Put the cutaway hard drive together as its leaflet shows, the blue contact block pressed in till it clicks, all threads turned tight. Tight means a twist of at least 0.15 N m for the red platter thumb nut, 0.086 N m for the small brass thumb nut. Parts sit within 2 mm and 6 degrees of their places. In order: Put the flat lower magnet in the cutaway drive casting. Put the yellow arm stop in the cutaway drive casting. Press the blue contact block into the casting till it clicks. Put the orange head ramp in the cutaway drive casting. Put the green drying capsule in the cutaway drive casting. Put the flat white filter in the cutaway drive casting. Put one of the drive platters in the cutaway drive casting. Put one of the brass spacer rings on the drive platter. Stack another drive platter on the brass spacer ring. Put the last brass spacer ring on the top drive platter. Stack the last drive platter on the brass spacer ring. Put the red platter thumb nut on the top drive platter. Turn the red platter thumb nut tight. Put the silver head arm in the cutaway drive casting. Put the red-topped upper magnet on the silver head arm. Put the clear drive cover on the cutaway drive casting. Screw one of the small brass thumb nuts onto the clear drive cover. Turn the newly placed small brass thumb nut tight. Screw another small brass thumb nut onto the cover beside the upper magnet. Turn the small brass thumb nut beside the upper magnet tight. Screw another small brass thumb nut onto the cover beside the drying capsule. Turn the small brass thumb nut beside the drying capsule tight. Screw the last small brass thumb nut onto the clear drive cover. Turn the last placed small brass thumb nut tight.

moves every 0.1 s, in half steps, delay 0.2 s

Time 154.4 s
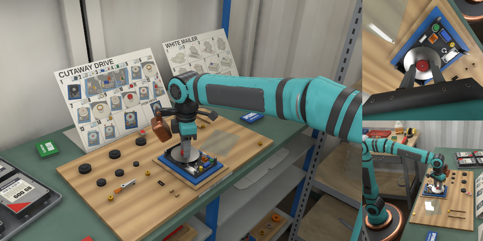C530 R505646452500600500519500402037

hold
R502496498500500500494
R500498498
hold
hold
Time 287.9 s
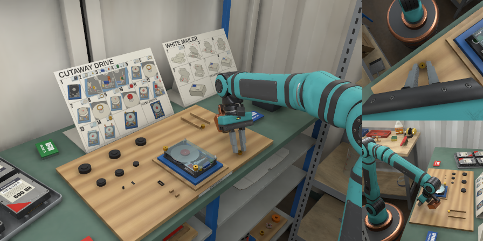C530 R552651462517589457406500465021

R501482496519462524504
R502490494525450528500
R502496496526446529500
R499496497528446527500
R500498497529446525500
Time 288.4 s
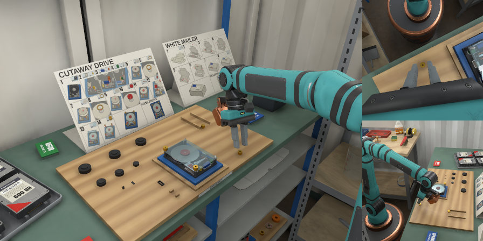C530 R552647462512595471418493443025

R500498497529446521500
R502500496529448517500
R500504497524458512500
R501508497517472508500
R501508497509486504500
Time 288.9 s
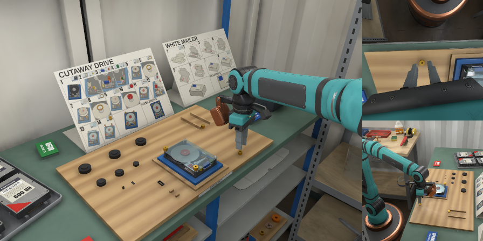C530 R552647462503600495450497413025

hold
R501500497
hold
hold
R501510502
R502520504
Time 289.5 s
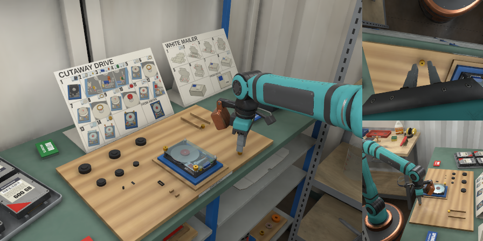C530 R552649462500600501458501409025

R502526504
R502522499
R501514497
R501508497
hold
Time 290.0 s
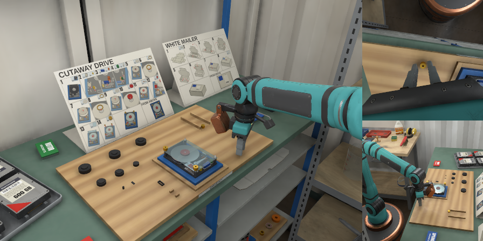C530 R553653462500600501458501409025

R501500497500500500494
hold
R499498498500500500494
hold
R500498500500500500495
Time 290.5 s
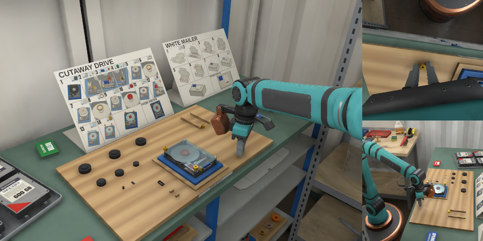C530 R553654462500600501458501409014

hold
R501496497500498500495
R500486496
R497474493500490500500
R481462482500464500500
R462458469500432500500
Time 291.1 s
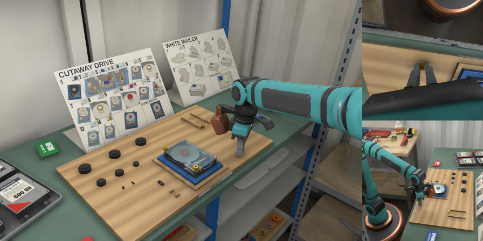C530 R552653462501600500459501409014

R445458454500404500500
R436462447500390500500
R434464445500384500500
R433466447500382500500
R436470448498386499500
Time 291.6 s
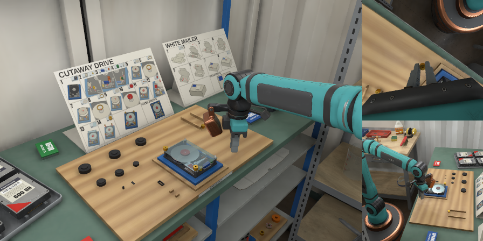C530 R542645454501600501520501402014

R443474453497396501500
R458486466497424500500
R475498477499452501500
R489504488
R497502495500492500500
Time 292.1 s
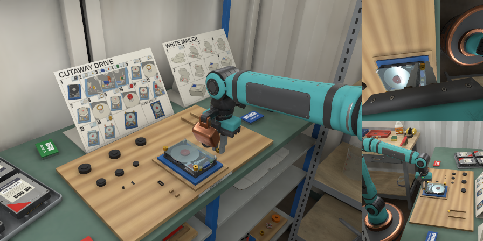C530 R530640444500600501583500444014

hold
hold
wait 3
R502502499
R502504499
R502506499
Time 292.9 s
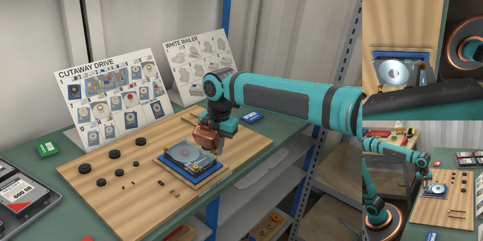C530 R529640444500600501586500449014

R502504499
R502502499
R502502499
R502502499
R501504497
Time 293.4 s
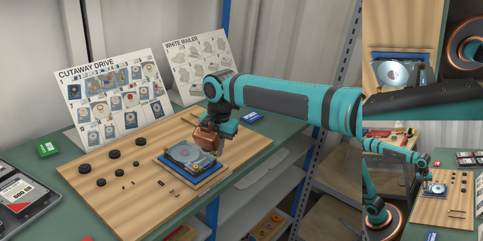C530 R529642444500600501586500449014

R501504497
hold
R502502499
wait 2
R501502497500516500500
R501502497500536500500
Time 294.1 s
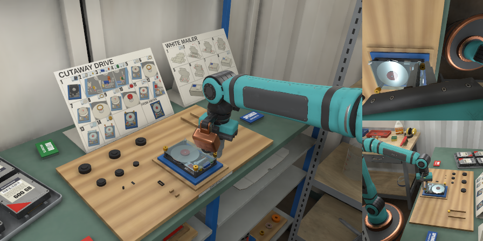C530 R529643444500600501586500449014

R501502497500574500500
R500502497501604502500
R500502497501626501500
R501502498500632503500
R501502498501634503500
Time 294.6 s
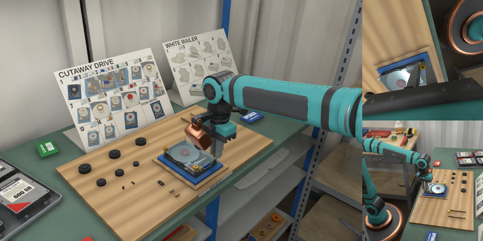C530 R529643444501600501544501410014

R500502498501634502500
R500502500502634500500
R500502500500634502500
R500502500501634502500
R500502500501636502500
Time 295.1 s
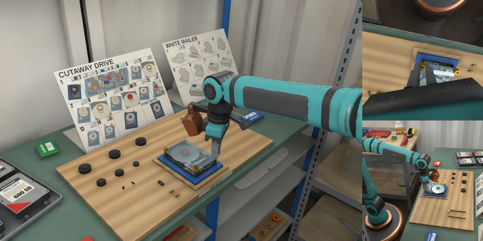C530 R529643443500600500445500417014

R500502500503636500500
R500502500502634501500
R502500501502634501500
R502500500500634500500
R502500500500634500500
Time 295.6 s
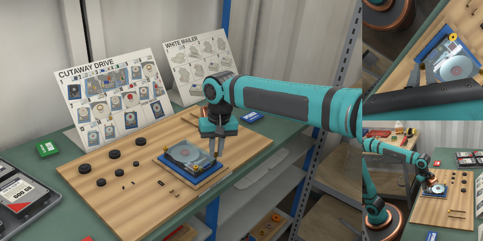C530 R529643443500600501400500505014

R502500499500634500500
R503500501500634500500
R503500500500634500500
R503500500500634500500
R503500499500634500500
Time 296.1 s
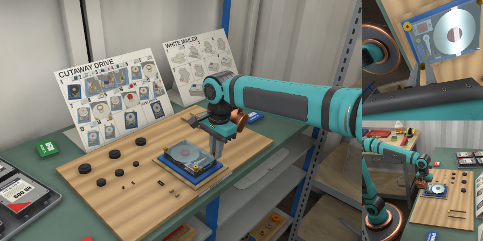C530 R528643443500600501463499593014

R502500499500634500500
R502500500500630500500
R504500499500604500500
R504500499500572500500
R503500498500538500500
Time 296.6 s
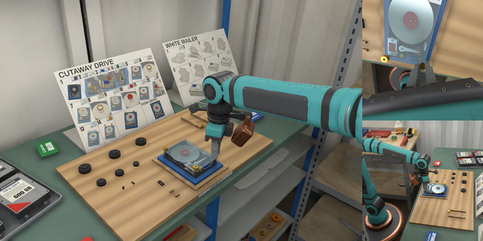C530 R528643444500600501549499587014

hold
hold
hold
R503500497500500500510
R503500497500500500507
hold
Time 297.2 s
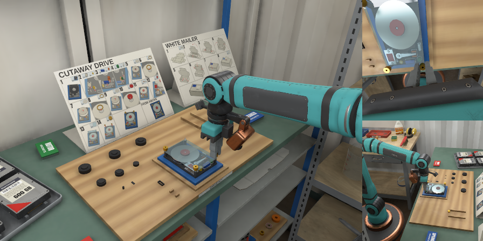C530 R528643444500600501563499578014

hold
R500498500500498500500
R500498500500486500500
R502498499500466500500
R502496499502428499500
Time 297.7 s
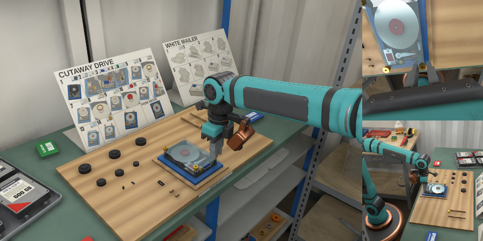C530 R529643444500600501562500578021

R501496497502396499500
R501496497500374500500
R501498497499368498500
R502498498500366498500
R500498498500366498500
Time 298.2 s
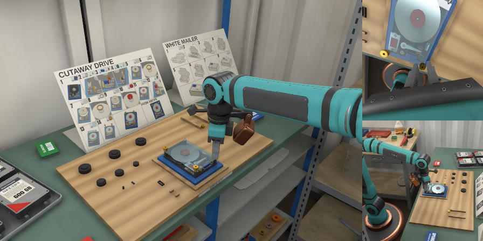C530 R529643444500600501499499600021

R501498498500366500500
R501498498500366500500
R501498499500366500500
R502498499500368500500
R502498499500368500500
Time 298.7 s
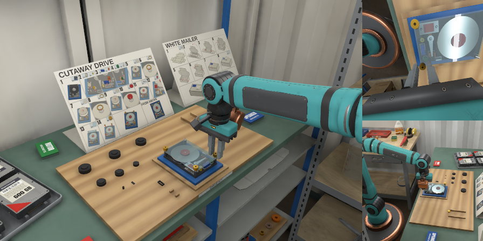C530 R529643443501600501413500549021

R502498500500368500500
R502498498500366500500
R500498498500366500500
R501498498500366500500
R501498498500366500500
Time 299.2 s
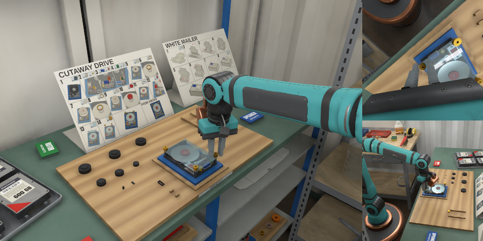C530 R529643444501600501414501450021

R501498499500366500500
R502498499499368498500
R502498499499368498500
R502498498500368498500
R500498498500366500500
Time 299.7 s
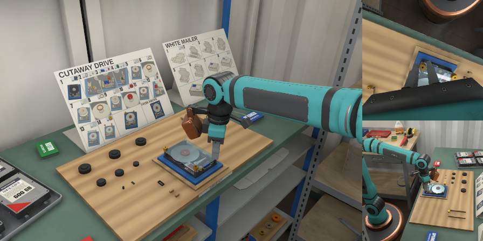C530 R529643444501600501500501400021

R501496498498366499500
R501498498498366499500
R501498499499368499500
R502498499500374500500
R502496499500388500500
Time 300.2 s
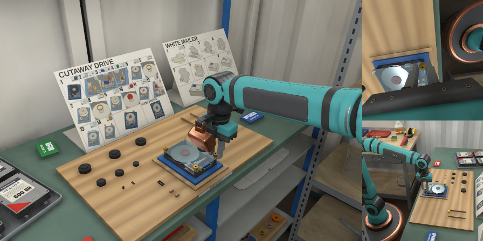C530 R529643444500600501586500450021

R502498500500426500500
R500498498500464498500
hold
R500498498500500500494
hold
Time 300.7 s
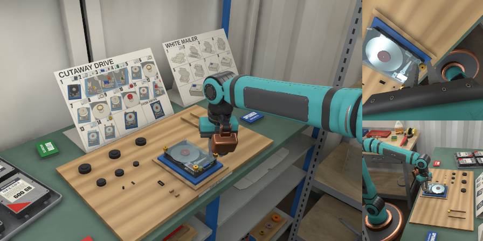C530 R529643444500600501599500511021

R502498498500500500495
hold
R502498498500508500495
R502498498500546500500
R502498498500590500500
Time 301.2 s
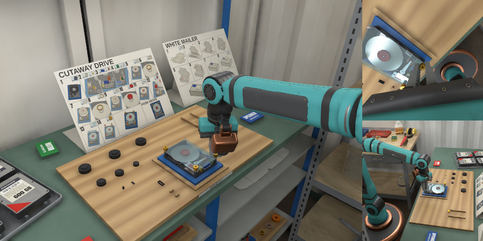C530 R529643444500600501599500511014

R502498498500620500500
R502498498500630502500
R502498499501632502500
R502498499501632502500
R501498499501632501500
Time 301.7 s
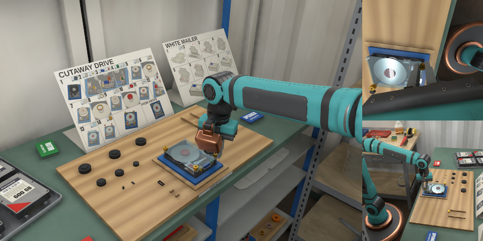C530 R529643444500600500580500440014

R501498498502632501500
R501498498502632501500
R500498498502632500500
R502498500502632500500
R502498500502632502500
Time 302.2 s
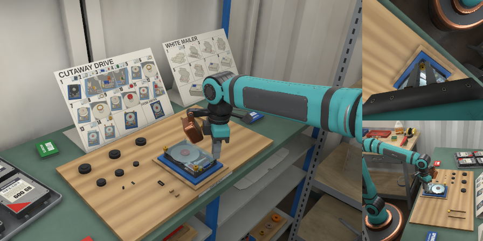C530 R529643443500600500489500401014

R502496499503632501500
R502496499503632500500
R501496499500630500500
R501496498500630500500
R503496499500632500500
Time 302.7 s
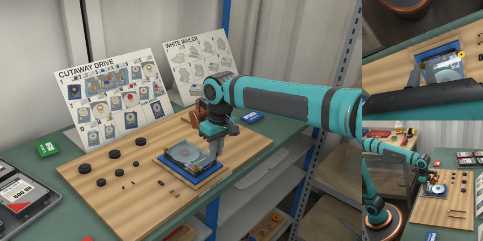C530 R529643443500600501409500458014

R502496500502632500500
R502496500502632500500
R502496499500632500500
R502496499500632500500
R502496499500632500500
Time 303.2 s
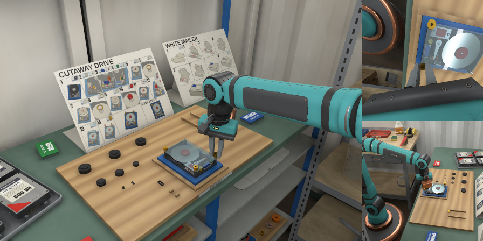C530 R529643443500600501417500556014

R501496498502632501500
R503496499502632501500
R502496499500632500500
R502496498500626500500
R502496500500600500500
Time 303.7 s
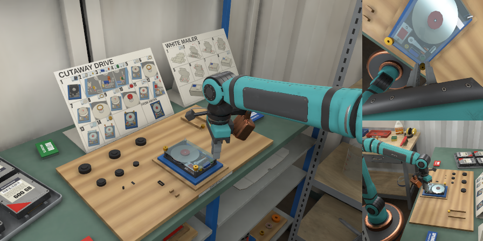C530 R529643444500600501506499600014

R502496499500570500500
R502496499500536500500
hold
hold
hold
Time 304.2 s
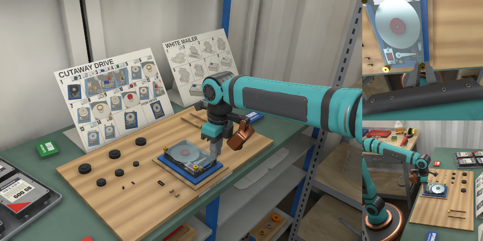C530 R529643444501600501563499578014

R502496499500500500510
R502496499500500500507
hold
hold
R502500499501492502500
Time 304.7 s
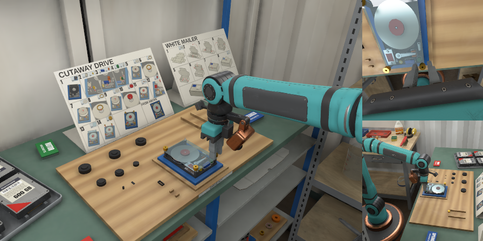C530 R529643444501600501563499578021

R502500499500478500500
R502498499500448500500
R500498497500410500500
R501498497500382500500
R501498497500370500500
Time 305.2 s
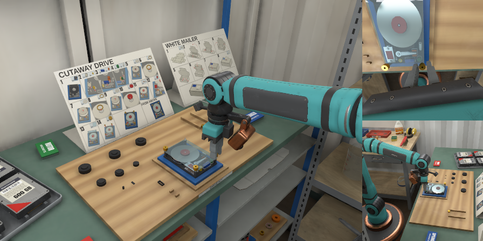C530 R529643444500600501546499589021

R502498500500368498500
R502498500500366500500
R500498498500366500500
R501498498500366500500
R501498498501366498500
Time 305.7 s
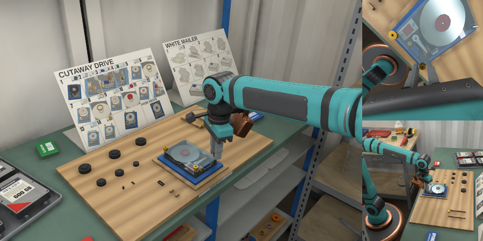C530 R529643444500600500449500586021

R501498499501366499500
R501498497500366500500
R501498497500368500500
R502498498500368500500
R502498498500368500500
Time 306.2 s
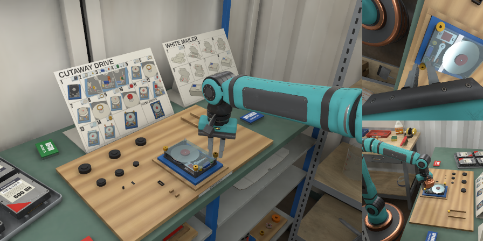C530 R529643444501600501400501499021

R501496498500366500500
R501498498500366500500
R501498499500366500500
R502498499499368498500
R502496499499368498500
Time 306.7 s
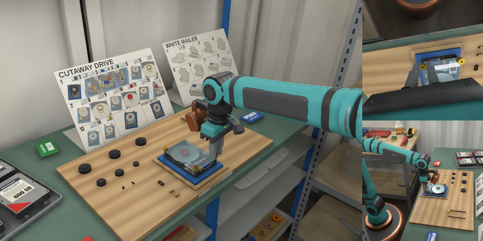C530 R529643444500600501450501413021

R502498500500366498500
R502498498500366500500
R500498498498366500500
R501498498498368499500
R500498500498368499500
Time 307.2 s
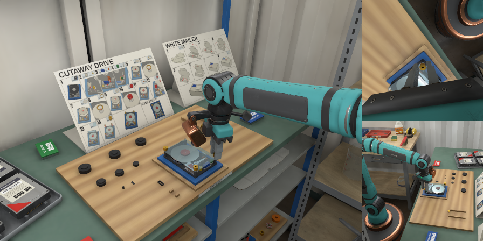C530 R529643444500600501550501413021

R501498499500370500500
R502498499500376500500
R501498497500404500500
R500498498500446498500
hold
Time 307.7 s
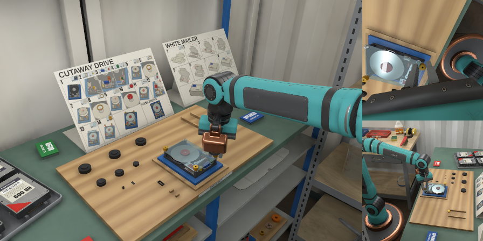C530 R529643444500600501600500496021

hold
R502498498500500500494
hold
R502498498500500500494
R502498500500500500495
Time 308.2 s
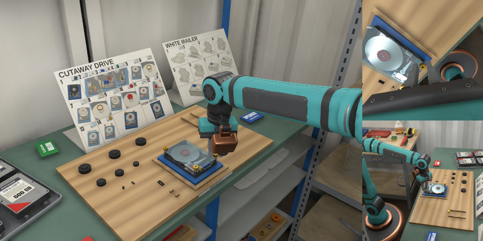C530 R529643443500600501599499511015

hold
R502498498500500500495
R502498498502526500500
R502498498502570500500
R502498498502608500500
R502498500500628502500
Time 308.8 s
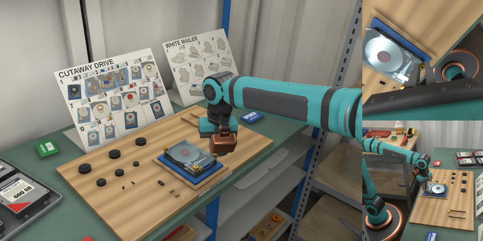C530 R529643443500600501600500495014

R502498500500632502500
R502498499501632502500
R502498499501632502500
R501498498502632501500
R501498498502632501500
